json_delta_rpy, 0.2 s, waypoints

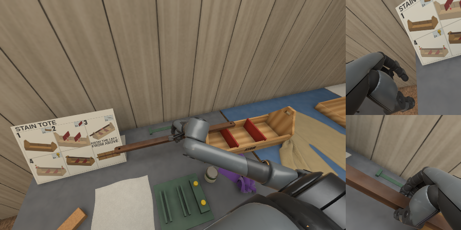R 498 -224 168, 10 12 -99, 98 -20 7, 22, tips 16 27 123, 25 65 125, 6 65 125, -14 42 56. L 443 446 216, 0 -1 -100, -96 -28 0, 21, tips 17 -21 124, 26 -72 125, 6 -44 75, -13 -40 67. Base. Head -25 44. Camera 126 -33 721, 65 -31 -69, -42 -91 0

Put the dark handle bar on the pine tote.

{"right": {"position": {"x": -5.5, "y": -35.6, "z": 0.3}, "rotation": {"roll": -0.5, "pitch": -0.5, "yaw": -0.4}, "grip": 0.07, "thumb": {"thumb_x": 5.1, "thumb_y": 37.0, "thumb_z": -16.0}, "index": {"index_x": -2.0, "index_y": -20.8, "index_z": -7.9}, "middle": {"middle_x": 0.0, "middle_y": -18.0, "middle_z": -8.8}, "ring": {"ring_x": 0.2, "ring_y": -0.8, "ring_z": 0.5}}, "left": {"position": {"x": -0.8, "y": -1.0, "z": 0.9}, "rotation": {"roll": 0.1, "pitch": -0.1, "yaw": 0.0}, "thumb": {"thumb_x": 0.1, "thumb_y": 0.0, "thumb_z": 0.0}, "index": {"index_x": 0.3, "index_y": -0.2, "index_z": 0.0}, "middle": {"middle_x": 0.0, "middle_y": -0.1, "middle_z": -0.1}, "ring": {"ring_x": 0.0, "ring_y": 0.0, "ring_z": 0.3}}}
